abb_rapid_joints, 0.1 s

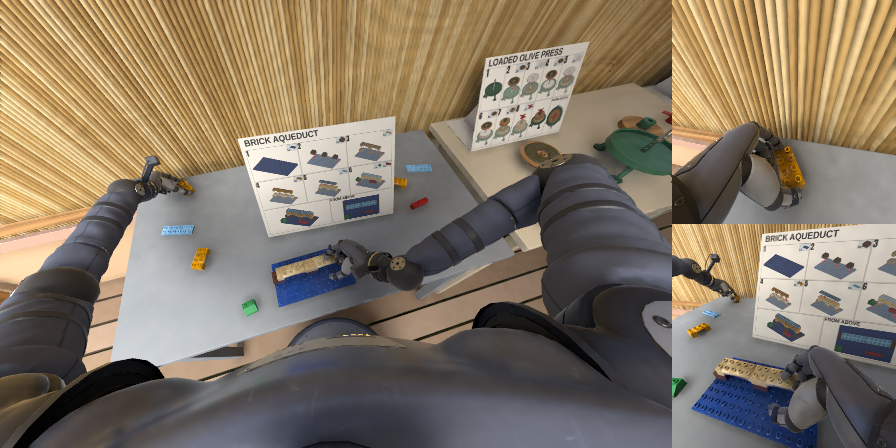R joints 70 41 -132 130 159 52 -33, 323 -22 799, -8 61 -79, 99 14 0, 24, tips 15 19 124, 16 73 125, 6 43 74, -10 41 64, -22 39 59. L joints 43 40 -41 44 60 -28 41, 703 459 762, 33 -40 -86, -77 -63 0, 38, tips 15 -11 125, 15 -84 125, 7 -43 69, -10 -40 61, -21 -39 55. Torso joints 692. Base. Head -8 60. Camera 116 -9 1387, 50 -7 -87, -14 -99 0
T_ROB_R: MoveAbsJ [70.5,40.8,-131.7,130.2,158.5,52.0,-32.6], vmax, fine, tool0;
T_ROB_R: g_MoveTo 23.6;
T_ROB_R: Set_thumb [14.7,19.5,124.0];
T_ROB_R: Set_index [15.9,72.9,124.8];
T_ROB_R: Set_middle [5.8,43.1,73.8];
T_ROB_R: Set_ring [-9.7,41.2,64.3];
T_ROB_R: Set_little [-21.5,39.3,58.6];
T_ROB_L: MoveAbsJ [42.9,40.3,-40.8,44.0,59.7,-28.3,40.6], vmax, fine, tool0;
T_ROB_L: g_MoveTo 37.6;
T_ROB_L: Set_thumb [14.6,-11.0,124.5];
T_ROB_L: Set_index [14.8,-84.0,125.4];
T_ROB_L: Set_middle [6.7,-43.3,69.4];
T_ROB_L: Set_ring [-9.5,-40.1,61.4];
T_ROB_L: Set_little [-20.7,-39.3,55.4];
Set_torso [692.2];
Set_base [0.0,0.0,0.0];
Set_head [-8.0,60.0];

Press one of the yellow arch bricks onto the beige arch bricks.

T_ROB_R: MoveAbsJ [69.0,40.3,-131.7,128.2,157.5,51.1,-31.9], vmax, fine, tool0;
T_ROB_R: g_MoveTo 24.1;
T_ROB_R: Set_thumb [14.9,19.9,124.0];
T_ROB_R: Set_index [15.4,73.8,125.1];
T_ROB_R: Set_middle [5.8,43.2,74.1];
T_ROB_R: Set_ring [-9.7,40.2,65.3];
T_ROB_R: Set_little [-21.2,39.2,58.7];
T_ROB_L: MoveAbsJ [43.2,39.9,-40.8,43.2,60.2,-28.2,39.8], vmax, fine, tool0;
T_ROB_L: g_MoveTo 22.6;
T_ROB_L: Set_thumb [15.7,-28.6,122.5];
T_ROB_L: Set_index [16.1,-66.4,123.6];
T_ROB_L: Set_middle [6.7,-43.3,66.4];
T_ROB_L: Set_ring [-9.5,-40.1,58.4];
T_ROB_L: Set_little [-20.6,-39.3,53.4];
Set_base [0.1,0.0,0.0];
Set_head [-8.0,59.9];
